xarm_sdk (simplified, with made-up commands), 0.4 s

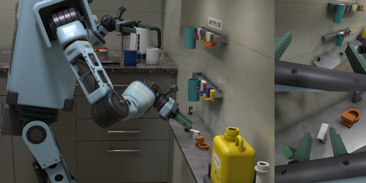R 477 -291 59, 70 -42 -57, -51 -86 1, 36. L 456 264 370, 59 -80 -7, -80 -59 -9, 110. Base. Camera -166 -1626 572, 30 92 -25, 95 -30 2
right.set_servo_cartesian([477.2, -290.5, 58.8, 179.5, -55.0, -30.0])
right.set_gripper_position(279)
left.set_servo_cartesian([456.2, 264.0, 369.6, -127.6, -83.7, -106.1])
left.set_gripper_position(850)
base.move(0.0, 0.0, 0.0)

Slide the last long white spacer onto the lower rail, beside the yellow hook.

right.set_servo_cartesian([476.8, -301.0, 59.5, 179.4, -54.5, -11.7])
right.set_gripper_position(333)
left.set_servo_cartesian([456.2, 263.9, 369.7, -127.8, -83.6, -105.9])
base.move(0.1, 0.1, 0.0)
